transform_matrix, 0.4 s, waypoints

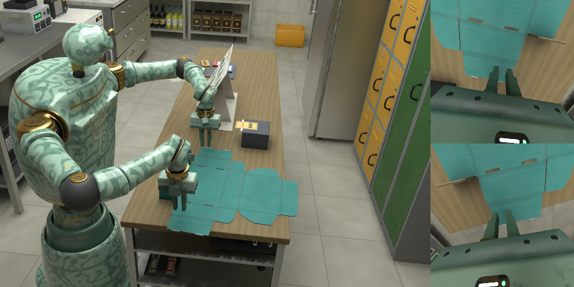R 498 -189 56, 4 4 -100, 100 4 4, 16. L 489 194 57, 5 -4 -100, -100 1 -5, 16. Base. Camera 776 -1086 858, -16 84 -52, 98 21 4
right matrix: -0.045 0.998 0.038 0.498 0.998 0.043 0.036 -0.189 0.034 0.040 -0.999 0.056; gripper: 0.016
left matrix: -0.009 -0.999 0.045 0.489 -0.999 0.007 -0.042 0.194 0.041 -0.046 -0.998 0.057; gripper: 0.016
base: 0.000 0.000 0.000

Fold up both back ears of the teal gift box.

right matrix: -0.092 0.996 0.013 0.602 0.996 0.092 -0.007 -0.196 -0.008 0.013 -1.000 0.041
left matrix: -0.052 -0.999 0.017 0.592 -0.999 0.052 0.009 0.204 -0.010 -0.016 -1.000 0.042
